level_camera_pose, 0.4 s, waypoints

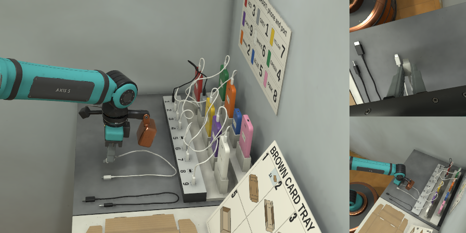R -155 913 1141, -12 99 -2, -13 0 99, 15. Base. Camera 976, 2 56 83, 100 -3 0
R461728535488599498487500599015 B500500500

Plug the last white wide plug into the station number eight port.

R485722537540591506487500599000
